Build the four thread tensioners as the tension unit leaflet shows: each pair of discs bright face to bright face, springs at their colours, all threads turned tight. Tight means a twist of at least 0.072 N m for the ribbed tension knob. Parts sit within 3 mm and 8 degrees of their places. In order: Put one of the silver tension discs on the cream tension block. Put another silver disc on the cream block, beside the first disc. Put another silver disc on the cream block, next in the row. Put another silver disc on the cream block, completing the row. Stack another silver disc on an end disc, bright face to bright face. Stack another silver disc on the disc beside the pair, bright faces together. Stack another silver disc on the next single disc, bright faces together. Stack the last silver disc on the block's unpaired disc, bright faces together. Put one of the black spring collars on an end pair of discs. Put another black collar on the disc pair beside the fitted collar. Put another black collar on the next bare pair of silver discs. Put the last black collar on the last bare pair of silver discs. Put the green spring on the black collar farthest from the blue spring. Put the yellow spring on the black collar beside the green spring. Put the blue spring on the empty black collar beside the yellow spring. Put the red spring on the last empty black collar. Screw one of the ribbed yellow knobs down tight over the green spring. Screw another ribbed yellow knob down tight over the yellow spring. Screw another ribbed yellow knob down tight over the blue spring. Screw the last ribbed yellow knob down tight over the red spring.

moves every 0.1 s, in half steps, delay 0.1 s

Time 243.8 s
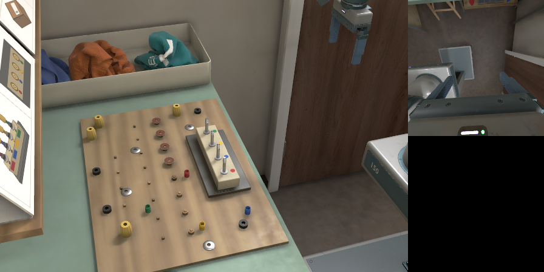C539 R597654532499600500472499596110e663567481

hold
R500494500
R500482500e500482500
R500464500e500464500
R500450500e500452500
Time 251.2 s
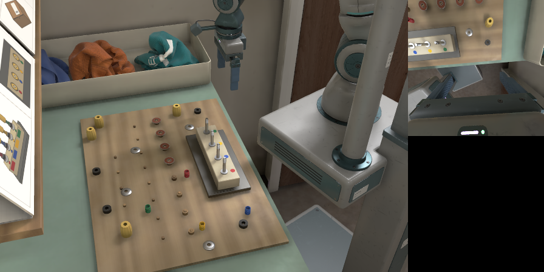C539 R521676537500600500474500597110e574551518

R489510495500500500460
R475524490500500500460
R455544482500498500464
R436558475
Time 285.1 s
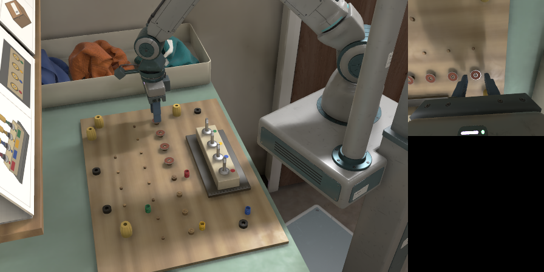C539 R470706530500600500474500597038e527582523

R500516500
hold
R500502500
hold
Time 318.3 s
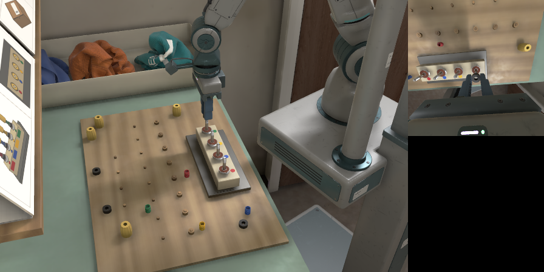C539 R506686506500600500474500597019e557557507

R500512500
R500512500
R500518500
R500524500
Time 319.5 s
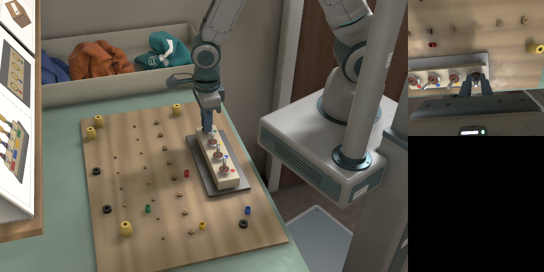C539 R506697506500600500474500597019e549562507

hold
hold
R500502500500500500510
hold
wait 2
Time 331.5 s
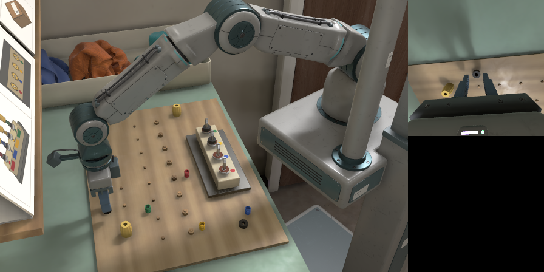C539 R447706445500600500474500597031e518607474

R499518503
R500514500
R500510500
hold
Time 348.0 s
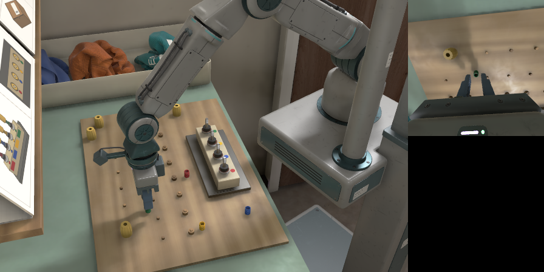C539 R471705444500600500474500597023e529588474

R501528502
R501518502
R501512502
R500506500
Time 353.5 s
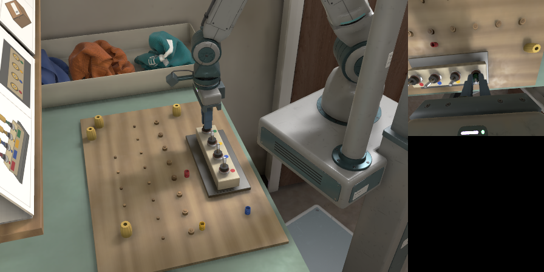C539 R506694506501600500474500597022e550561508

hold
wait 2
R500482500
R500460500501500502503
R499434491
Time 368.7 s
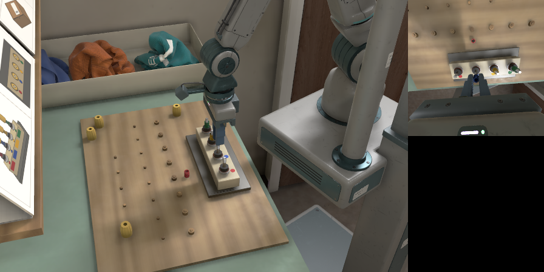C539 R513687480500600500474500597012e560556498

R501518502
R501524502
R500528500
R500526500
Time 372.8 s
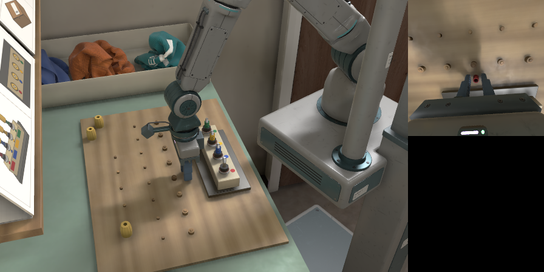C539 R493710474500600500474500597024e534576491

hold
R500498500
hold
hold
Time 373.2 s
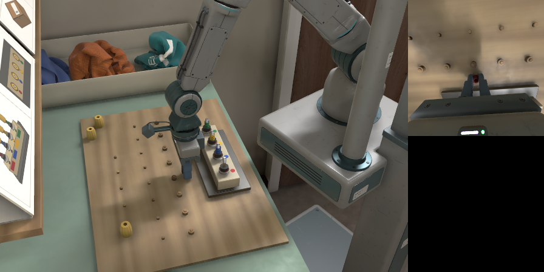C539 R493710475500600499474501597012e534575491

hold
R502482499
R504460499
R520434494
R540420488
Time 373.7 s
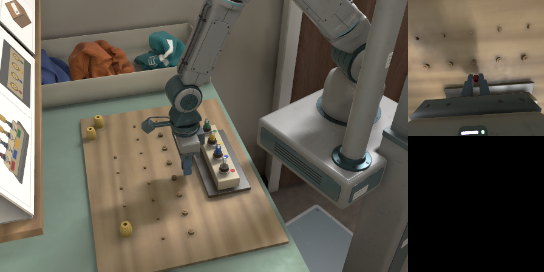C539 R493705474500600499474501597012e536573492

R563418480502498499500
R576424476
R577438478502500499500
R568450479
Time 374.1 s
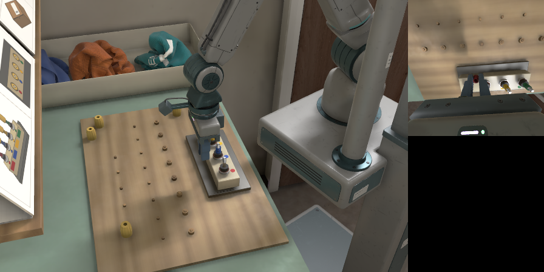C539 R508687470499600500474500597012e556559493

R554470484
R537486487
R522502493
R509510496
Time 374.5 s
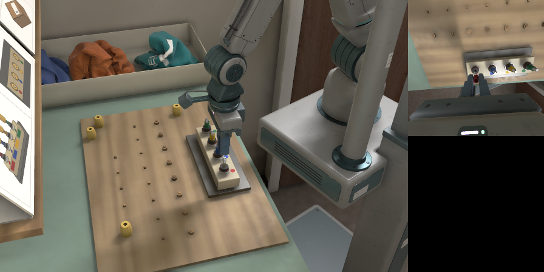C539 R516684467500600500474500597012e563556493

R503514501
R501510502
hold
R500500500
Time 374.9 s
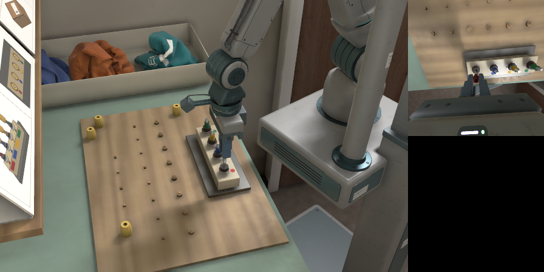C539 R517686467500600500474500597012e562556493

hold
hold
hold
R500504500
R497506499
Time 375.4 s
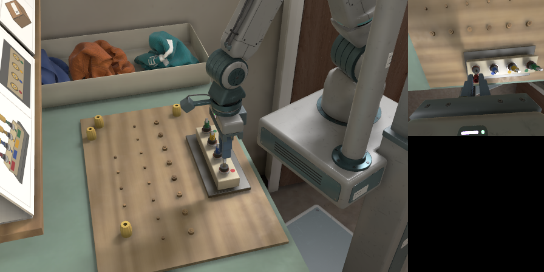C539 R517686467500600500474500597012e562556493

R497510499
R497510499
R500510500
R500510500
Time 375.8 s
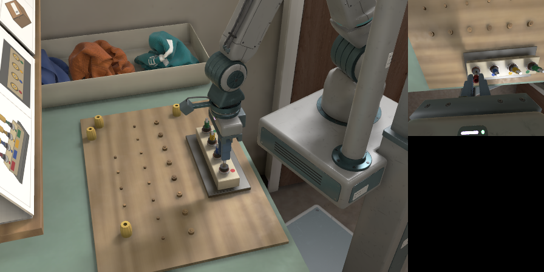C539 R516688467500600500474500597012e560557492

R501516502
R500524500
R500528500
R500528500
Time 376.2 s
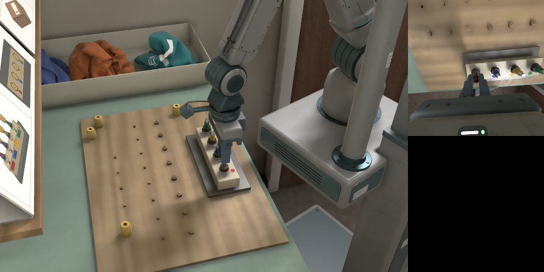C539 R516691467500600500474500597012e557559491

R500526500
hold
R500502500
R500500500
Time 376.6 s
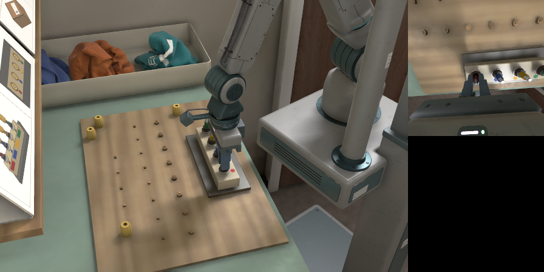C539 R516695467500600500474500597012e554561490

hold
hold
R500500500500500500510
R500500500500500500509
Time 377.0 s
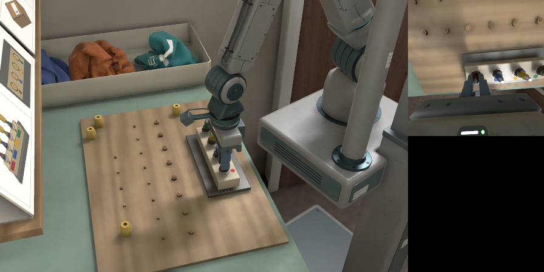C539 R516695467500600500474500597012e554561490

hold
hold
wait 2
R500480500
R498460501500500500516
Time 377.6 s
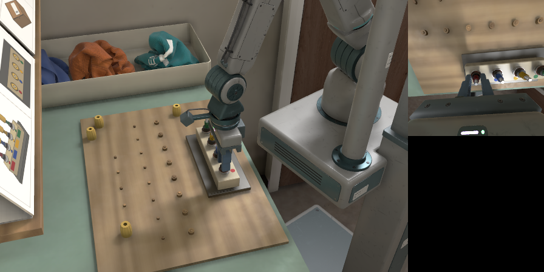C539 R516694467500600500474500597021e555560490

R490438507500498500500
R478432517500496500500
R453450534500496500500
R431476548500496500500
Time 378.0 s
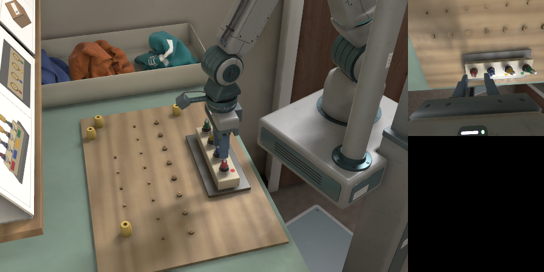C539 R512682470499600500472500596037e562556496

R414502559500496500500
R409512562500496500500e443526516
R408518564500496500500e439532516
R407518562500496500500e437536520
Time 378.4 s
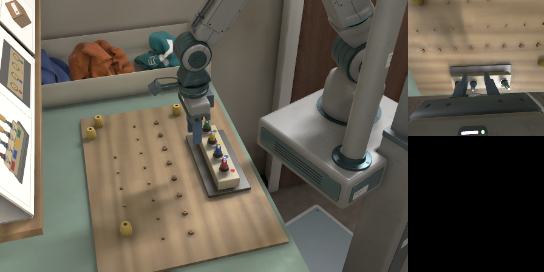C539 R494683482500600500469500595037e551561499

R408520564500496500500e438538526
R409518565498494501500e439540528
R408520564e441544530
R406518565501496502500
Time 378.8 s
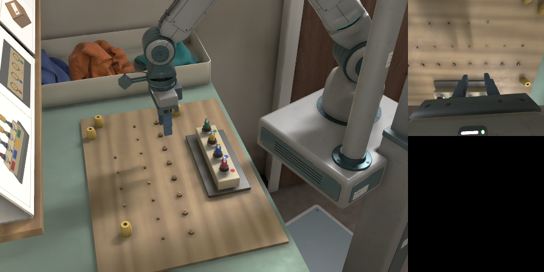C539 R475687495500600499466501594037e539569505

R408518564501496502500
R408518564501494502500
R408520564498494501500
R408520564
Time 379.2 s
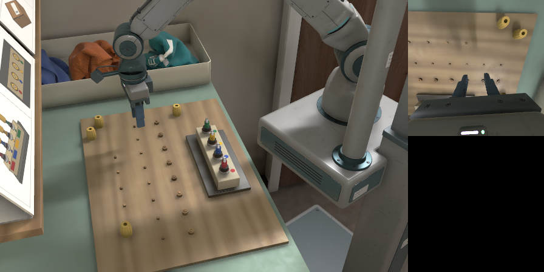C539 R458690507500600500463500593037e530577510

R408518564500496500500
R409518562501496502500
R413520560501496502500
R422522556499496503500
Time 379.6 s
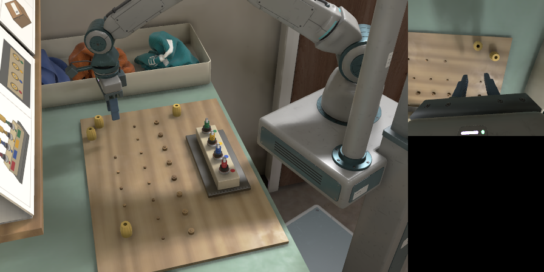C539 R438694521501600500460500592037e516597518

R441520541499496503500
R461518528501496502500
R480514513
R492512506
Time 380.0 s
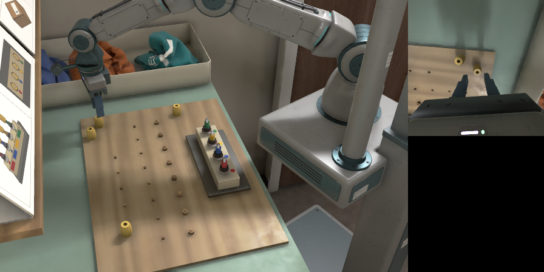C539 R429698527500600500458500591037e511610521

hold
hold
R500500500
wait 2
R499516498
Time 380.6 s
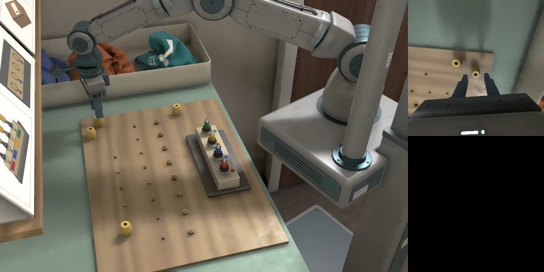C539 R428699527500600500458500591037e511610521

R499532498
R499542498500498500500
R500538500
R502528499
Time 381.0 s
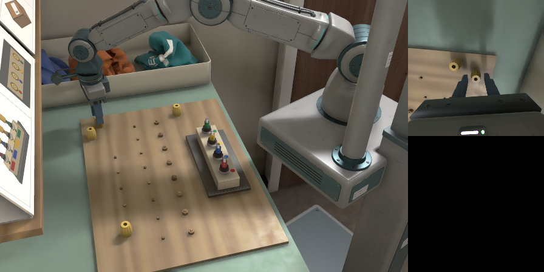C539 R428706527500600500457500590037e510615521

R502518499
R500508500
hold
hold
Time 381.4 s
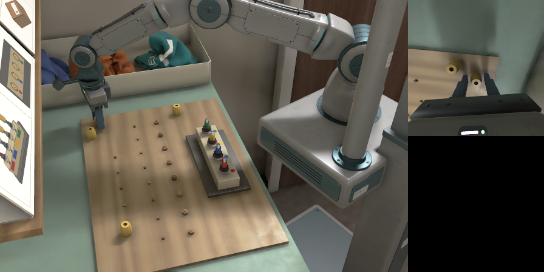C539 R428708527500600500457500590037e509616521

R500498500500500500480
hold
hold
hold
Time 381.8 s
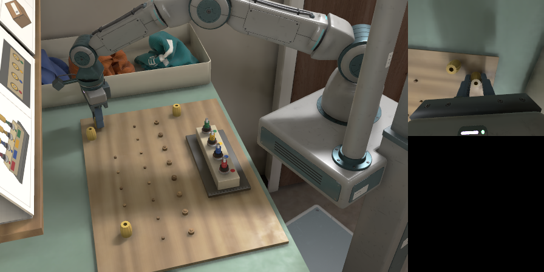C539 R428708527500600500457500590024e509616521

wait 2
R503480501500500500504
R509460499
R531442492
R559440485499502498500
R587446476
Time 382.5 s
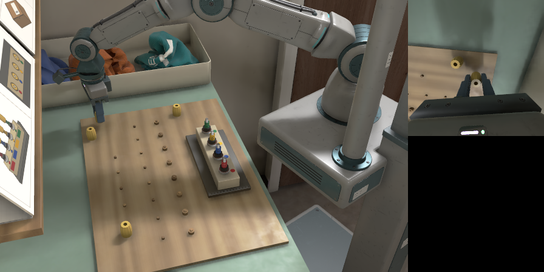C539 R432700526500600500457500590024e514603521

R604460472
R612470469
R612472469
R613470471500502500500
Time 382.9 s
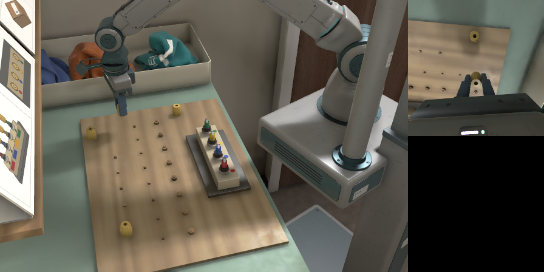C539 R453693521500600500458500591024e527582519

R613472471
R613472471
R610472470
R610472470
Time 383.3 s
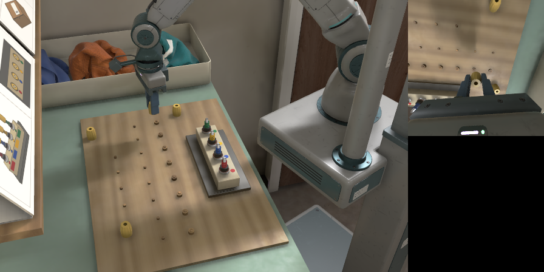C539 R472688516499600500459500591024e538570517

R610472470501502497500
R605476474
R594484476
R572496481
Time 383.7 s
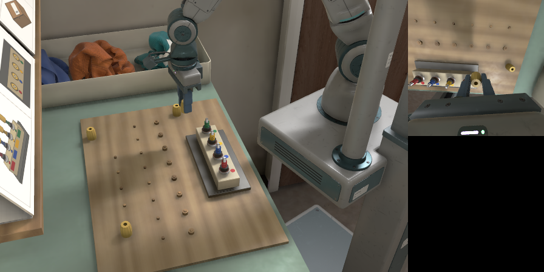C539 R497682509499600500460500592024e557557512

R549504487
R527512494
R512514497500502500500
R504514499
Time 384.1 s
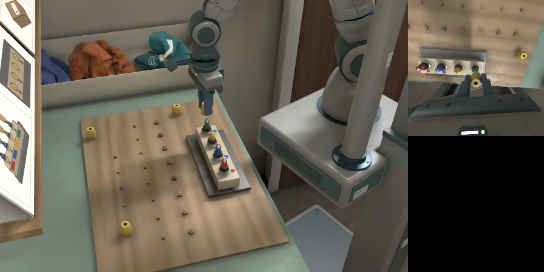C539 R506683507500600500460500592024e559556512

R500510500
R500504500
hold
hold
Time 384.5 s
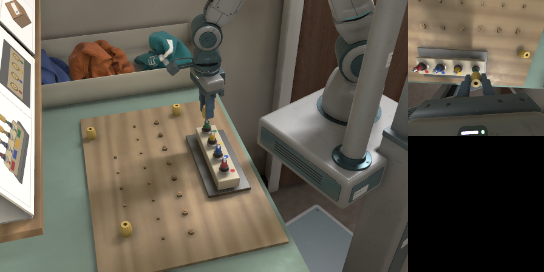C539 R506685507500600500460500592024e558556512

R499502498
R499506498
R499508498
R500506500
R500506500
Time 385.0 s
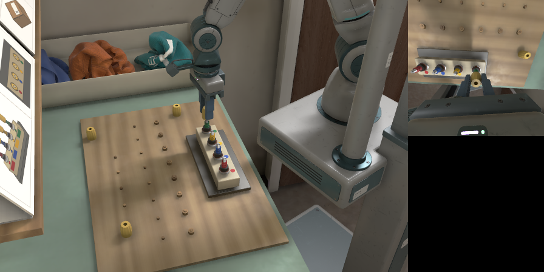C539 R506686506500600500460500592024e558557511

R500506500
R500508500
R500508500
hold
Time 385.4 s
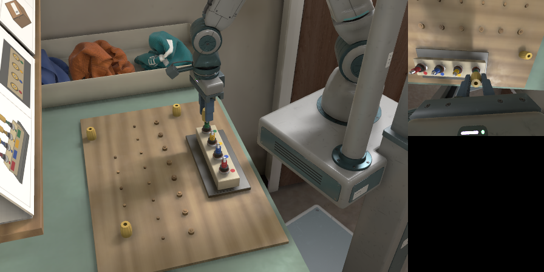C539 R506687506500600500460500592024e556557512

R500504500500506500500
R500504500500542500500e498502482
R500504500500580500500
R500504500502608499500
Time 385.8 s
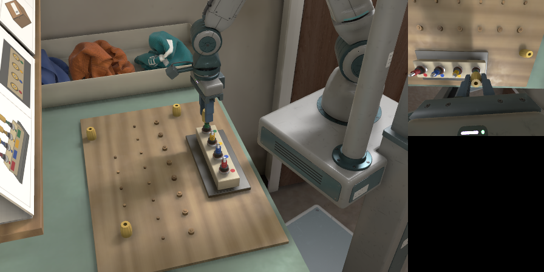C539 R506688506500600500477500597024e556557509

R501504502502616499500
R501504502502620499500
R501504502502620499500
R501504502502622499500
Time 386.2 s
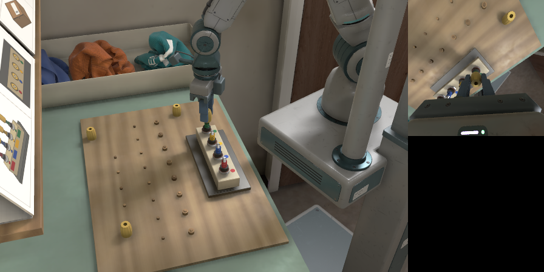C539 R506688506500600499554501584024e556558503

R501504502502620499500
R501504502502620499500
R501504502502620499500
R501504502503622498500
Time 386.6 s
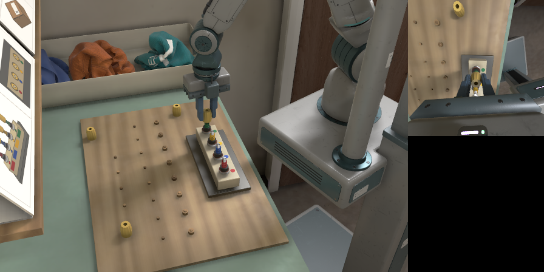C539 R506688506499600499599501517024e556558497

R501504502503622498500
R501504502502620499500
R501504502502620499500e496512455
R501504502502622499500
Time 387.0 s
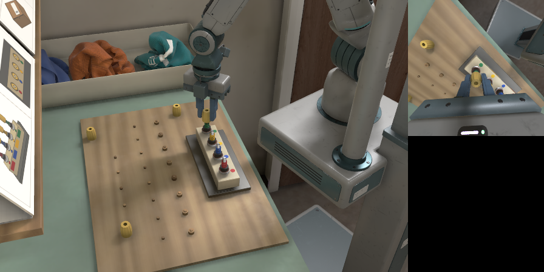C539 R506688506500600500579500439024e556559490

R501504502502622499500
R499504503502620499500
R499504503502618499500
R499504503502606499500
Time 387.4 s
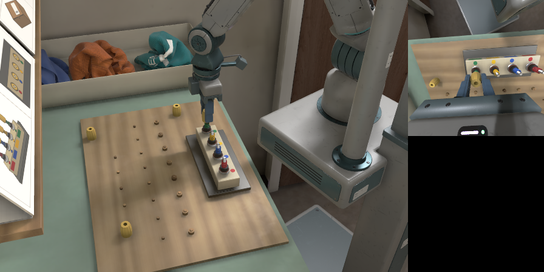C539 R506688506500600499508499400024e556562481

R499504503503588501500e496526440
R499504503503560501500e495528441
R499504503502534499510
R499504503502514499509e496514479
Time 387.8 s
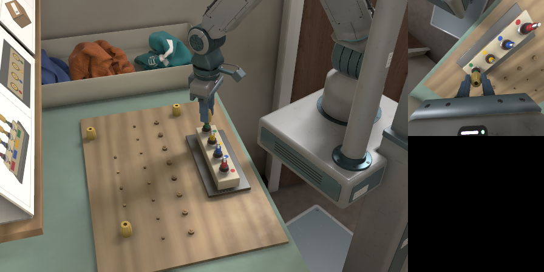C539 R506688506500600499456499410024e556566472

hold
hold
hold
hold
